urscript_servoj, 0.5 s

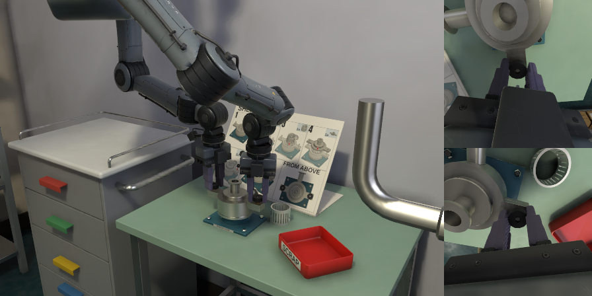R joints 38 20 -75 73 -65 -42 -129, 388 -91 100, 0 0 -100, 97 -26 0, 28. L joints -7 6 -46 91 7 -82 -19, 273 7 102, 0 0 -100, -85 -52 0, 29. Torso joints 688. Base. Camera 218 -1106 593, 7 94 -32, 100 -8 -1
servoj([0.6645, 0.3445, -1.3123, 1.2670, -1.1276, -0.7391, -2.2497]) # right
rq_move(179) # right
servoj([-0.1143, 0.0969, -0.8022, 1.5836, 0.1201, -1.4366, -0.3364]) # left
rq_move(177) # left
set_torso([0.688])
set_base([0.000, 0.000, 0.0000])

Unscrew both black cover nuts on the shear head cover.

servoj([0.6444, 0.3417, -1.2748, 1.2632, -1.1351, -0.7610, -2.2085]) # right
rq_move(138) # right
servoj([-0.1107, 0.0998, -0.7993, 1.5835, 0.0812, -1.4384, -0.3683]) # left
rq_move(136) # left
set_base([0.000, 0.000, -0.0001])
